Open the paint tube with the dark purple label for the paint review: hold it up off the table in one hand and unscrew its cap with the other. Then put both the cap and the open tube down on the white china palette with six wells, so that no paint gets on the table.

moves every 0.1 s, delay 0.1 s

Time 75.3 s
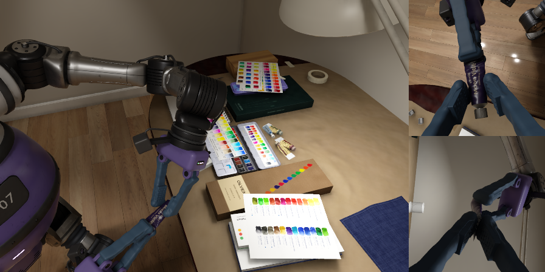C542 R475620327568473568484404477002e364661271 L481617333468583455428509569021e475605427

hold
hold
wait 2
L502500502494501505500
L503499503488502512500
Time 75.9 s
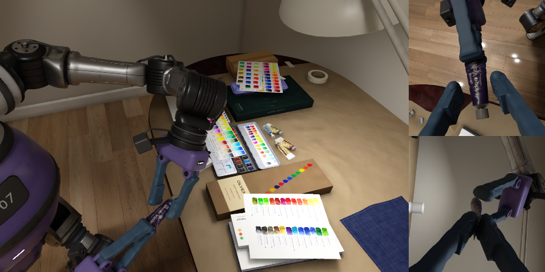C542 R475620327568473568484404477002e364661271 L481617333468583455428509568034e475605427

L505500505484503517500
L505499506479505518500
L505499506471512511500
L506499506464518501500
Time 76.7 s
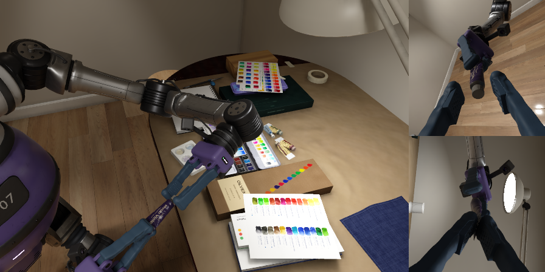C542 R475620327568473568484404477002e364661271 L485617337434527430451554568034e468626430

L499499500464513462500
L499500500464513462500
L500500500463514462500
L500500499463514461500
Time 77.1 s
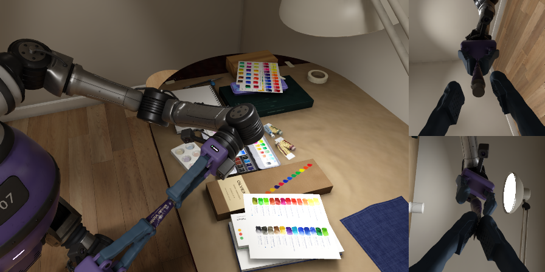C542 R475620327568473568484404477002e364661271 L485617337433524430504596529034e466631427

L500500499464513462500e497504494
L500500500464513462500
L500500500463513462500
L500500500463513462500
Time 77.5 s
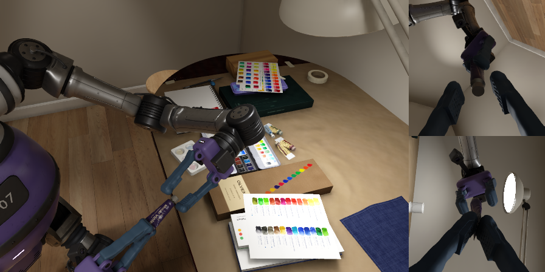C542 R475620327568473568484404477002e364661271 L485617337432524430557577471034e465633423

L500500500463513462500
L499500500464513462500
L500500500464513462500
L500500500463514462500
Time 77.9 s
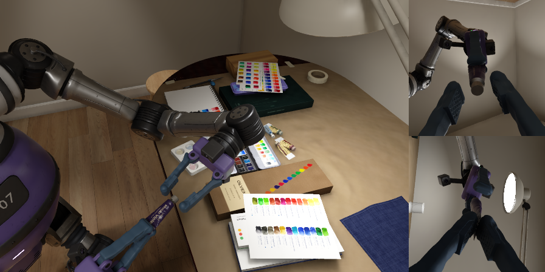C542 R475620327568473568484404477002e364661271 L485617337433524430573508432034e463636419

L500500500463514462500e499502496
L500500500465512463500e502498504
L500500500474509472500
L500500500484506483500
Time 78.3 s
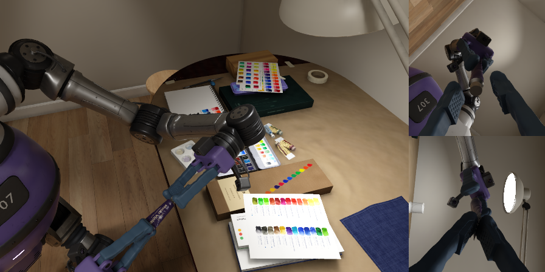C542 R475620327568473568484404477002e364661271 L485617337432524430541434437034e463637418

L500500500492503492500e501500501
L500500500
hold
hold
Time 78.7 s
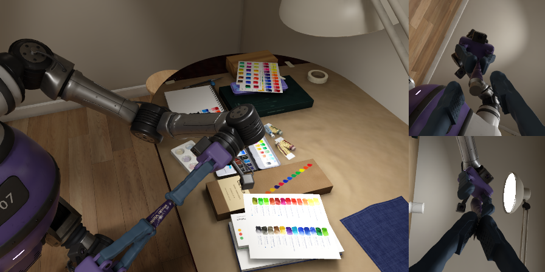C542 R475620327568473568484404477002e364661271 L485617337432524430526420446034e463637418

L500501499499500502474
L500501499498501503500
L500501500498501502500
L500500500
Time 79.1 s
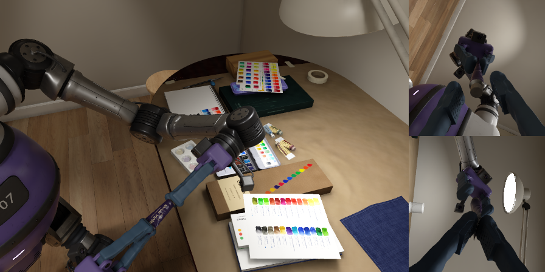C542 R475620327568473568484404477002e364661271 L485617337431522431528420447027e463637417

hold
hold
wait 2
L500500500508497508500
L500500500516495517500
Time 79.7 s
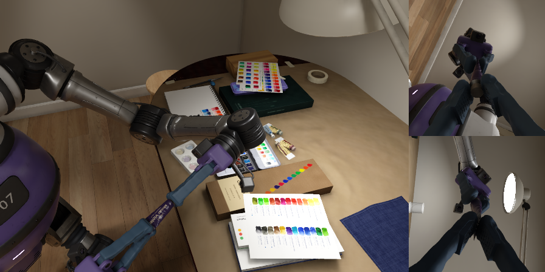C542 R475620327568473568484404477002e364661271 L485617337431521430530421447012e462637417

L500500500525493525500
L500500500532490532500
L500500500534489535500
L500500501535489536500e504494509
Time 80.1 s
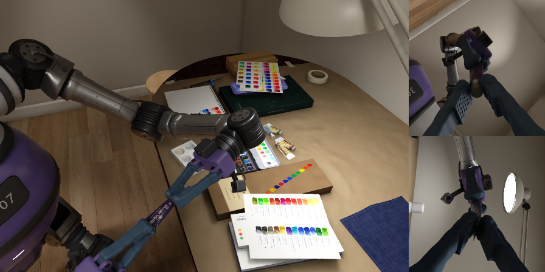C542 R475620327568473568484404477002e364661271 L485617337432521430562467429012e463636419

L500500500535490536500
L500500500535489535500
L500500500535489535500
L500500500535489536500e504493509
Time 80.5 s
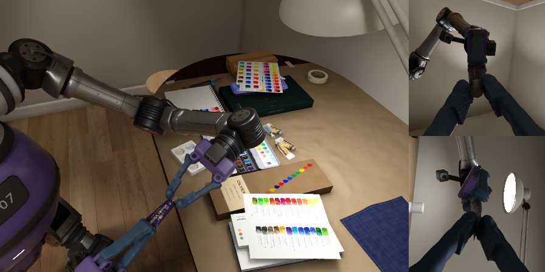C542 R475620327568473568484404477002e364661271 L485617337432521430571541443012e465634423

L500500500535489536500
L500500500535490536500
L500500500535489536500
L500500500535489536500
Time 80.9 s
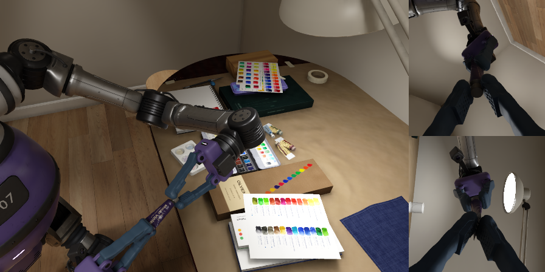C542 R475620327568473568484404477002e364661271 L485617337431521431538592490012e466631426

L500499501535489536500e504490509
L500500500535489536500
L500500500535489536500
L500500500535490536500
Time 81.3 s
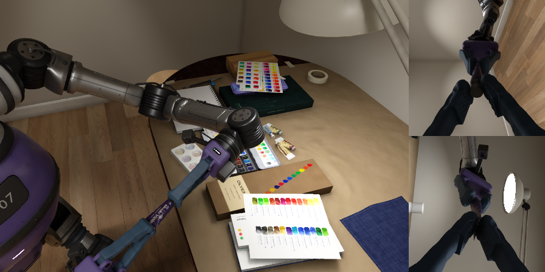C542 R475620327568473568484404477002e364661271 L485617337432521430483589543012e468627430

L500500500535490536500
L500500500535489535500e504489508
L500500500535489535500
L500500500535489536500
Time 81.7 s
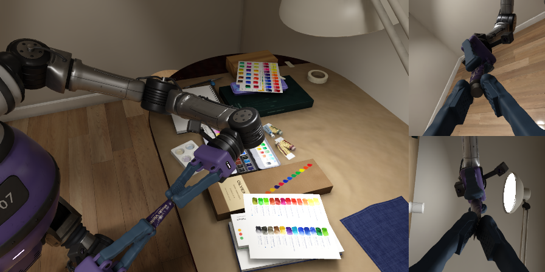C542 R475620327568473568484404477002e364661271 L485617337431521431438534571012e469623432

L500500500535489536500
L500500500535489536500
L500500500535489535500e504487506
L500500500533490533500
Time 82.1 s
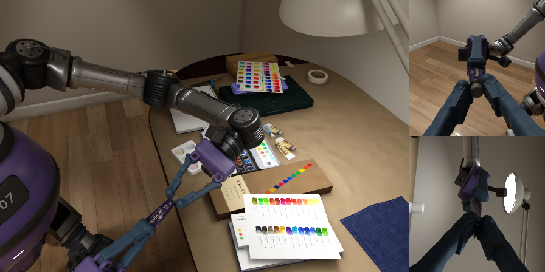C542 R475620327568473568484404477002e364661271 L485617337431521430429459557012e470620434

L500500500520494521500
L500500500506498507500
hold
hold
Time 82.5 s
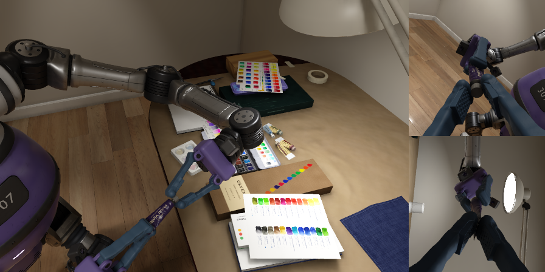C542 R475620327568473568484404477002e364661271 L485617337431521430440430539012e471616436

L500500500500500500511
hold
hold
hold
L500500500493502493500
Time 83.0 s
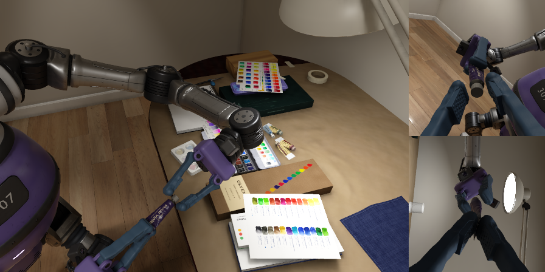C542 R475620327568473568484404477002e364661271 L485617337431521430440430539023e471616436

L500500500481506480500
L500500500472509470500
L500500500466510465500
L500500500463511463500e497509496
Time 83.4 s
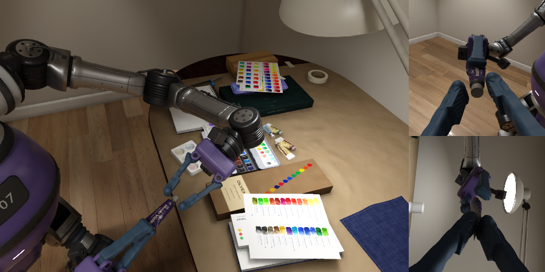C542 R475620327568473568484404477002e364661271 L485617337431521430428469562023e471619435

L500500500463512463500
L500500500463512462500
L500500500463511462500
L500499500463511462500
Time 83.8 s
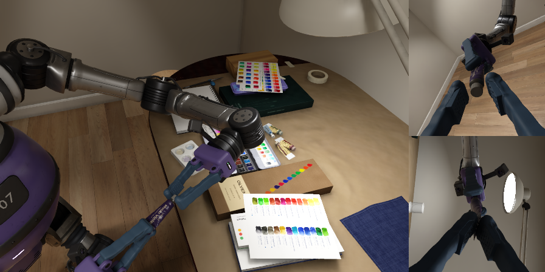C542 R475620327568473568484404477002e364661271 L485617337431521430445547569023e469623432

L500500500463512462500e498507494
L500500499463512462500
L500500500463511463500
L499500500463511463500
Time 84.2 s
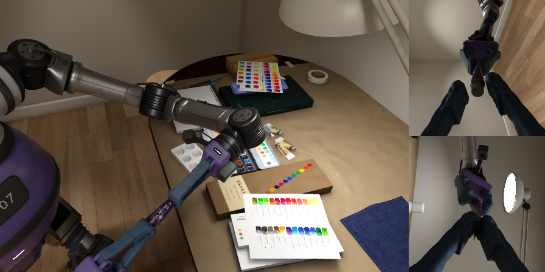C542 R475620327568473568484404477002e364661271 L485617337431521430498595531023e468627429

L499500500463512462500
L500500500463512462500
L500500500462511462500e497506495
L500500500463511462500
